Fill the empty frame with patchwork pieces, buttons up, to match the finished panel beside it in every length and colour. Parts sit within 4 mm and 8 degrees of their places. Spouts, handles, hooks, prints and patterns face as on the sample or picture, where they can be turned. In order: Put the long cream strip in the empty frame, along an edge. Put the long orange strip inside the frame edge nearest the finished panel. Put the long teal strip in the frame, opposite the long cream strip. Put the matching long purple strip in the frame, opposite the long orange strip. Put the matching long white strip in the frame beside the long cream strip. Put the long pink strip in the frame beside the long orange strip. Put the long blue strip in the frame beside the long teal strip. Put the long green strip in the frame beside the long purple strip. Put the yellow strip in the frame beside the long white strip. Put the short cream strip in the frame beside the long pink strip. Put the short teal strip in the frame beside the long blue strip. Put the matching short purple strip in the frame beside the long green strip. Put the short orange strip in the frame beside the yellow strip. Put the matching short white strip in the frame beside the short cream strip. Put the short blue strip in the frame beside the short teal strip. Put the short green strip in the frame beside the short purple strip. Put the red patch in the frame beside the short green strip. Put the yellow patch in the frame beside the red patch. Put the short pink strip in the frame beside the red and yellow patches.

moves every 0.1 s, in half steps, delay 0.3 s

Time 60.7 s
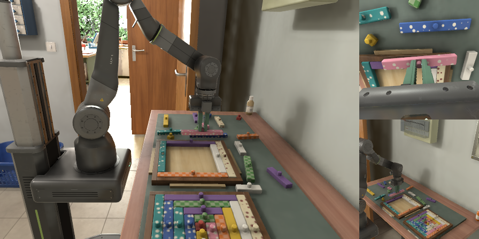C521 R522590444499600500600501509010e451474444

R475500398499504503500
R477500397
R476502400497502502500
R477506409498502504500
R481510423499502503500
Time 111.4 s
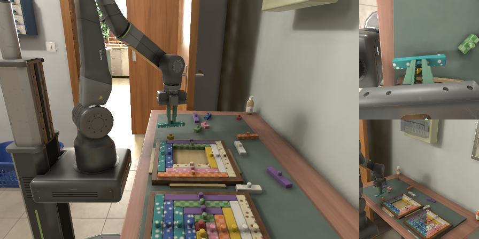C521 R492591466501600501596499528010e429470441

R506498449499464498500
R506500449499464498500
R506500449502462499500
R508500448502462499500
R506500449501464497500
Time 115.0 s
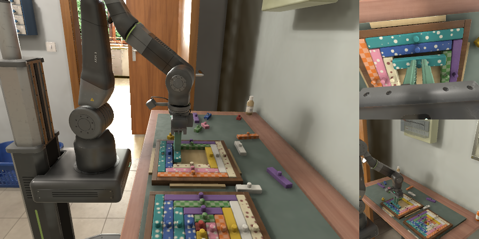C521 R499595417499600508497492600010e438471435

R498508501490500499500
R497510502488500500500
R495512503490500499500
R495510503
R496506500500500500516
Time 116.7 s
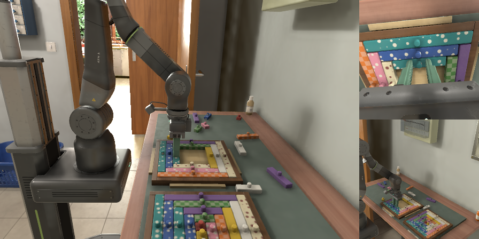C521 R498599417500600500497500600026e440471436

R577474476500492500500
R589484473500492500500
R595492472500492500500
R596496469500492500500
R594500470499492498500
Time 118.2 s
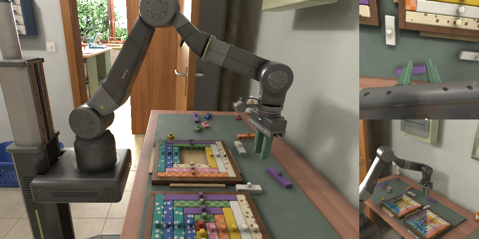C521 R564588397500600500477500597026e485490427

R511506498
R500502500499498498500
hold
R498498501
R498500501
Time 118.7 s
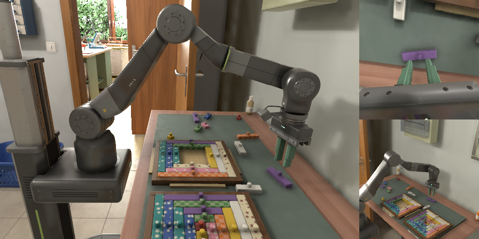C521 R576591393500600501472499596026e495499424

R498514501
R498528504
R498534504
R498532501
R497526499
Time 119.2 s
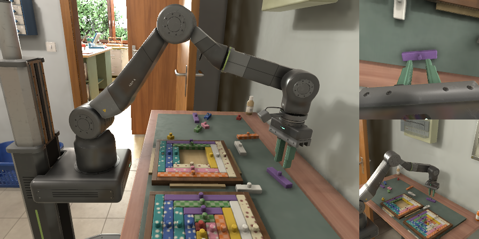C521 R576593393500600500471500596026e496499424

R498518501
hold
hold
R498498501500500500482
hold
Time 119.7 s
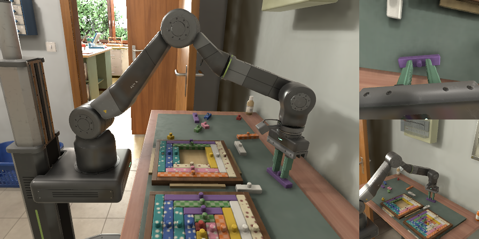C521 R576601393500600500471500596026e498501424

hold
hold
hold
hold
hold
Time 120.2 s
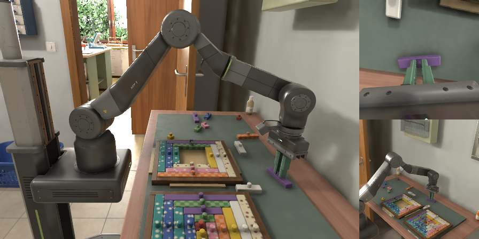C521 R576601393500600500471500596010e499502424

hold
R496496500
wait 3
R499490503
R498480501
R497468502
R495462503
R486464508500490500500
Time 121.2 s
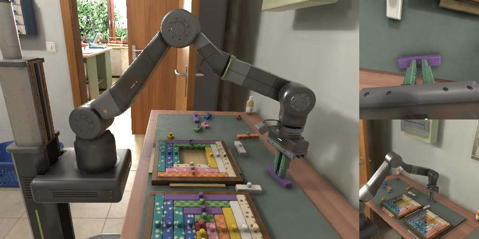C521 R576600393500600500471500596010e498501424

R475468513499480498500
R457476522499472498500
R442480531498466497500
R433488536498464497500
R430492538499462498500
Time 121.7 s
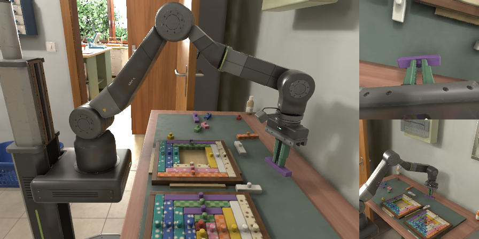C521 R574592395500600500464500593010e493496425

R430496538497462499500
R430498538497462499500
R428498539499462498500
R428498539499464498500
R430498538498464497500
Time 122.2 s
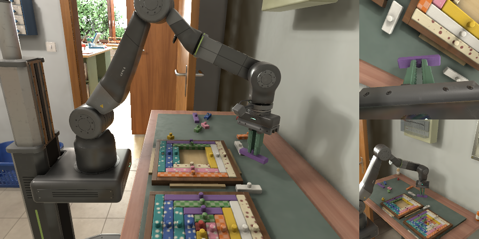C521 R556589404503600498434503575010e477485431

R430500538498462497500
R428500539499462498500
R428498539499464498500
R430498538499464498500
R431502537499462498500
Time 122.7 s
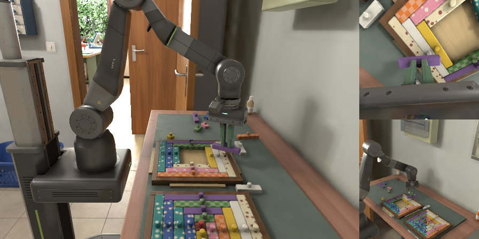C521 R537589415507600498412507547010e460476435

R437506534499462498500
R445508529499464498500
R461510521499472498500
R480510513499480498500
R491508505
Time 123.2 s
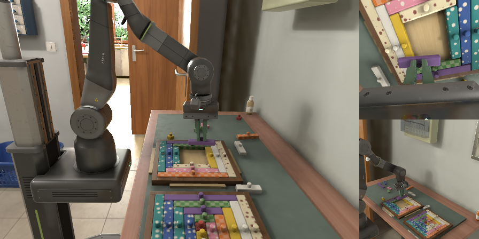C521 R518590425509600500401509513010e443472438

hold
hold
hold
hold
R498498501500498500500
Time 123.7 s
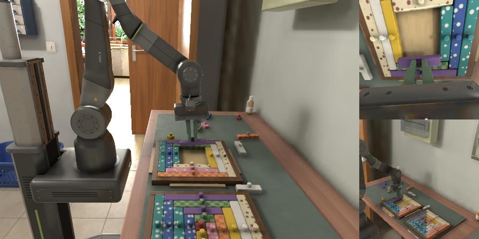C521 R512592428510599500401510497010e439471438

R500500500
hold
hold
hold
R499508498
R497516499
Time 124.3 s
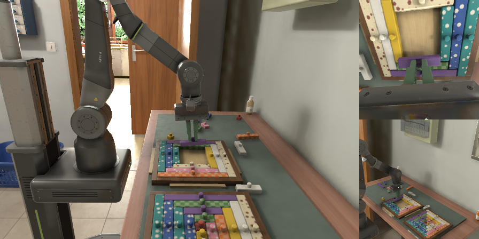C521 R512592428510599500401510496010e439471438

R498518501
R500514500
R497510499
R493506500499500503500
R496506500500500507500
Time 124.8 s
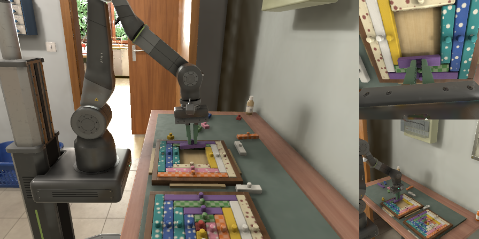C521 R512595428510599500401510496010e441471439

R500508500500500512500
R501512502498500513500
R503512505499500510500
R501510506
R499506503501500502516
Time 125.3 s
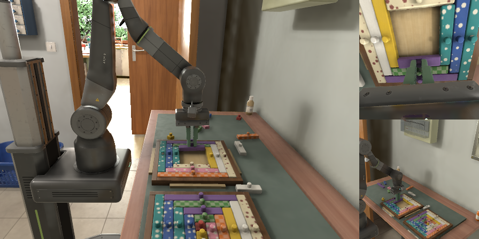C521 R512597428504600500400504496010e445472439

R498502501
hold
hold
hold
hold
hold
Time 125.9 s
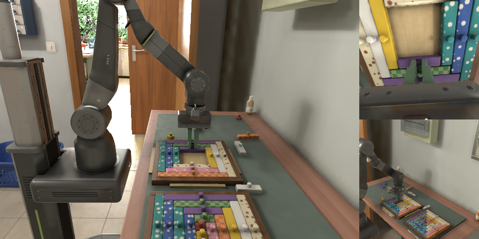C521 R512600429500600500400500496010e450473440

hold
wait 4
R498484501
R501468502
R512458509500498500500
R528458518500496500500
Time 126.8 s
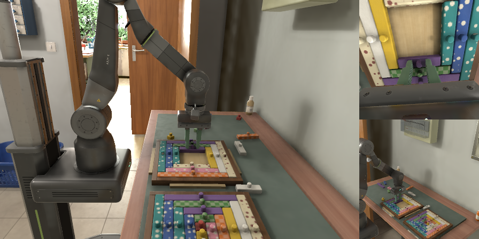C521 R512600429500600500400500496026e450473440

R551464530500496500500
R569474540500496500500
R579486545500494500500
R584492549500494500500
R585496551500494500500
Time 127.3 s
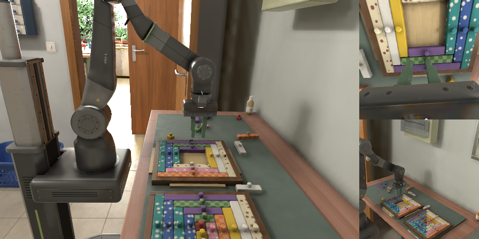C521 R519589433500600500400500494026e447472440

R584500549500494500500
R584500549500494500500
R584500549502494499500
R582500550502494499500
R581502549501496497500
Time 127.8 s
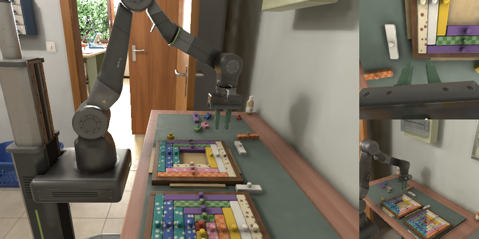C521 R542587446500600500401499488026e465478446

R574508544501496497500
R562512537500494500500
R545512527
R526512515502496499500
R509506506
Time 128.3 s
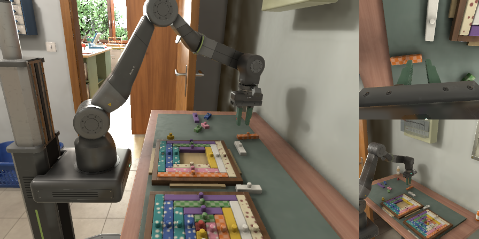C521 R565589460500600500401500483026e482489454

hold
hold
R499500498
R499502498
R499514498
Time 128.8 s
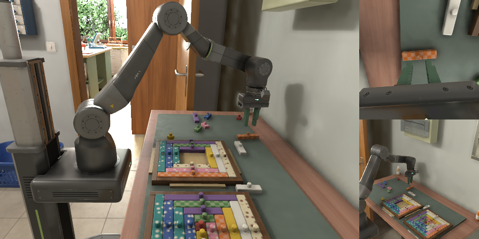C521 R572591464500600500402500480026e488494456

R496528498
R497536499
R497534499
R497526499
R497516499
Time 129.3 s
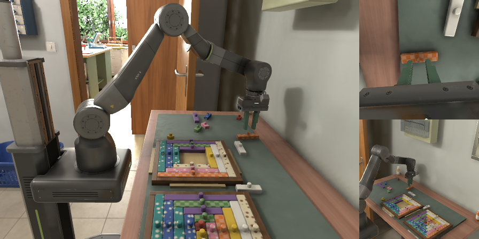C521 R572596464500600500402500480026e490495457

R499508498
hold
hold
R497498499499500498482
hold
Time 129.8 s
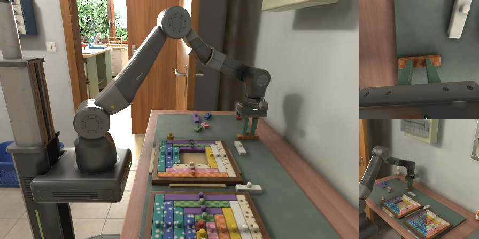C521 R572601464500600500402500480026e492497457

hold
hold
hold
hold
hold
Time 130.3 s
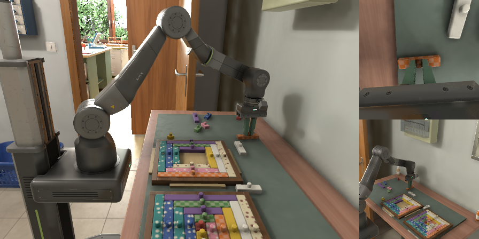C521 R572601464500600500402500480011e492497457

hold
hold
hold
R497496499
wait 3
R499490498
R499480498
R496468498
R496462498500502500500
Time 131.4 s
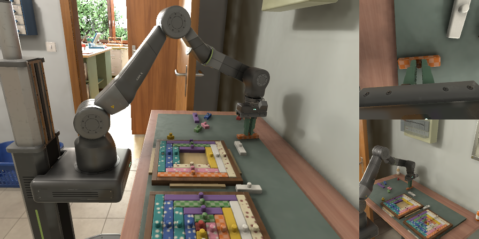C521 R572601464500600500402500480010e491496457

R491464494500510500500
R484470486500520500500
R474476476499528498500
R466480467499534498500
R460488461499536498500
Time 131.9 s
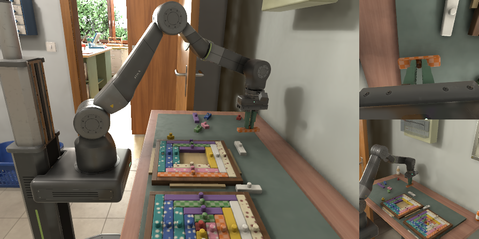C521 R571593463500600500401500486010e488494456

R459494460499536498500
R459496460497538499500
R457498461497538499500
R456500459499536498500
R457498461499536498500
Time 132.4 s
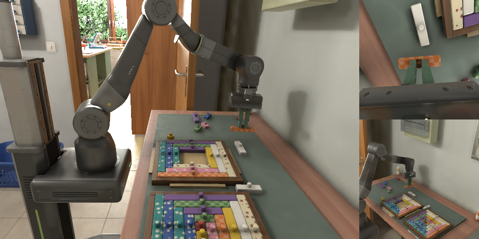C521 R562589454502600498402502519010e480487452

R457498461499536498500
R459498460498536497500
R457498461496538498500
R457498461497538499500
R457500461499536498500
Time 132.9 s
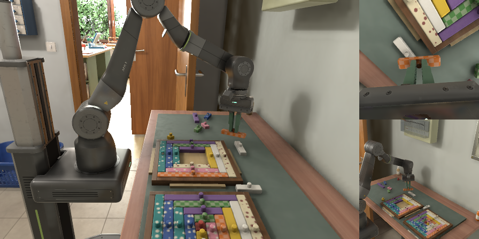C521 R550589443503600496415504552010e471481447

R457498461499536498500
R457498461499536498500
R457498461499536498500
R457500461497536499500
R457498461497536499500
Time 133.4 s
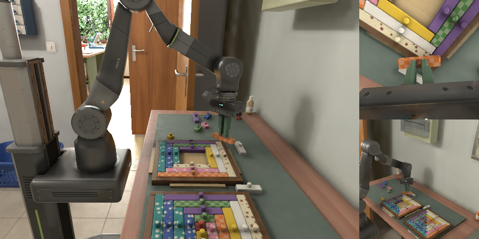C521 R539589432503600494438506578010e463477442

R457500461499536498500
R457502461499538498500
R462506465497538499500
R468508470497534499500
R476510480499528498500
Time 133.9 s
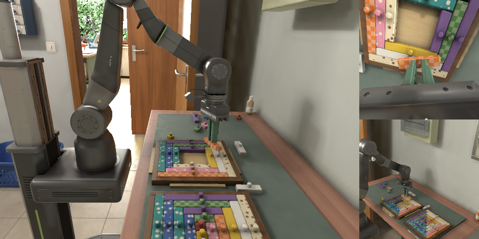C521 R527589421502600492469508595010e455475439

R485510488499520498500
R492506495499510498500
R497502499500504500500
hold
hold
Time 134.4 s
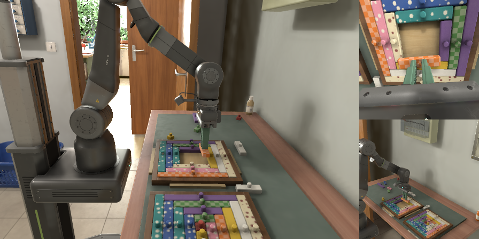C521 R521592415501600490496510599010e452474437

hold
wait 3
R498508501
R498516501
R498518501
R498514501
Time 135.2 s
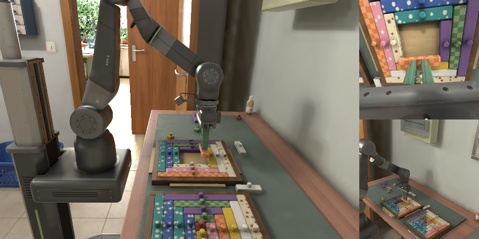C521 R521592415500600491496509599010e452474437

R498508504
R499506506
R498506504507500500500
R500508500512500500500
R501510497512500500500
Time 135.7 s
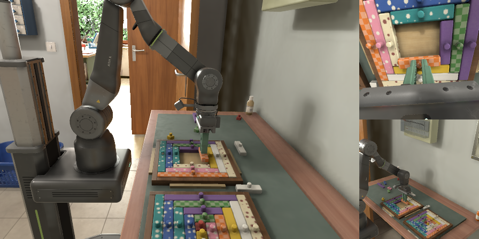C521 R521596415500600490496510599010e455475437

R503512498512500500500
R503510498
R502506499502500499516
R500502500500500500500
hold
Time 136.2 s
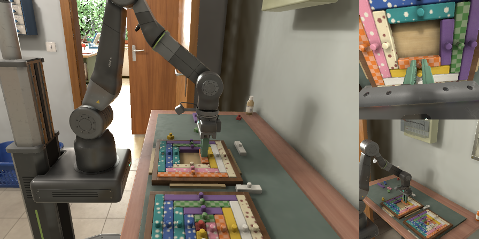C521 R521599415500600500497500600010e458475435

hold
hold
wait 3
R498484501
R498468501500502500500
R502458496500510500500
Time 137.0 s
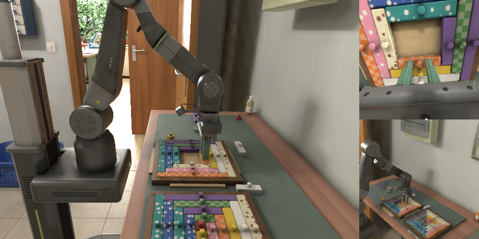C521 R522600415500600500496500600026e459476435

R507456489500520500500
R512462481500528500500
R517472473500534500500
R522484470500538500500
R523492469500538500500
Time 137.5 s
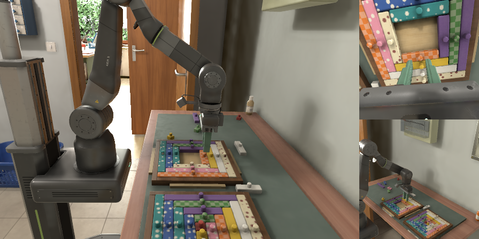C521 R523591414500600500504500600026e454474435

R522496468500538500500
R522498468500538500500
R521500469500536500500
R521500469500536500500
R522498468499538498500
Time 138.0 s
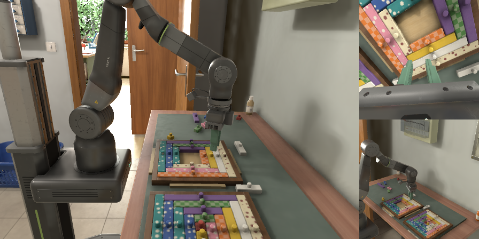C521 R529587405500600500539500592026e458475432

R523498469497538499500
R523500469500536500500
R521500469500536500500
R521498469500538500500
R522498470500538500500
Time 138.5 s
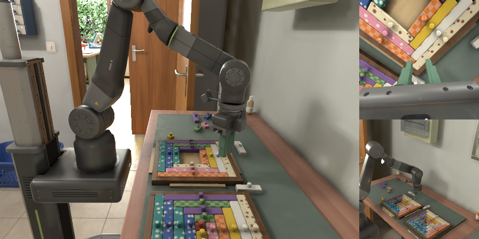C521 R536587395500600500571500570026e466479427

R522500470500536500500
R521500469499536498500
R521500469499538498500
R521502469500538500500
R520506471500536500500
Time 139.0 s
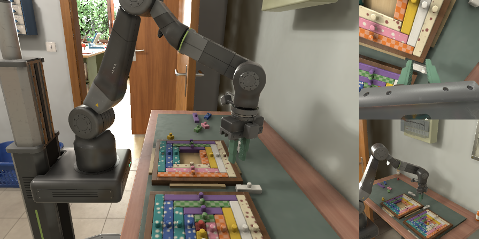C521 R542587387500600500590500544026e471482424

R516510476499536498500
R509512485499530498500
R505512492500520500500
R501508497500510500500
hold
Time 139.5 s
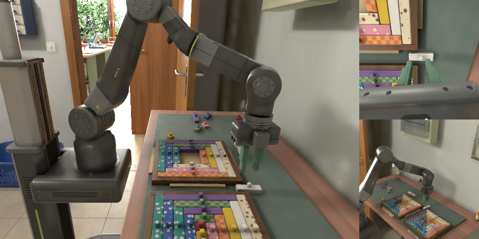C521 R548589379500600500600500509026e477486419

hold
hold
hold
hold
R498498504
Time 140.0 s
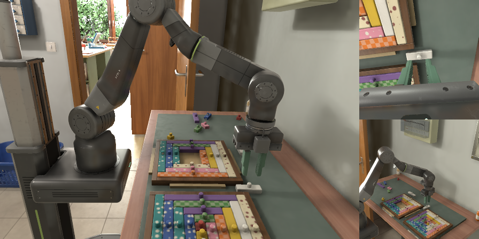C521 R549591378500600500600500499026e479487418

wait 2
R498498501
hold
R498506501
R498522501
R498534501
R498536501
R498530501
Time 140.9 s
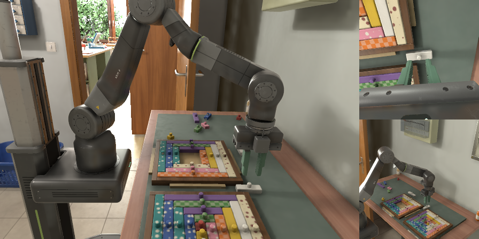C521 R549592378500600500600500500026e479487418

R497522502
R497512502
hold
hold
R498498501500500500483
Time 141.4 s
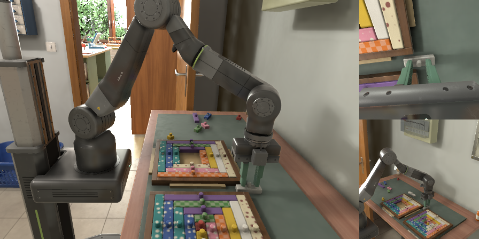C521 R549600378500600500600500500026e483490417

hold
hold
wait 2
R498498501500500500497
hold
hold
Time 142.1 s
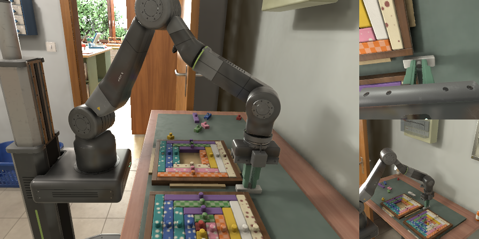C521 R549601378500600500600500500010e483490417

R498490501
R497480502
R497470502
R495462503
R486462511499500503500
R471468522
R450476538500498504500
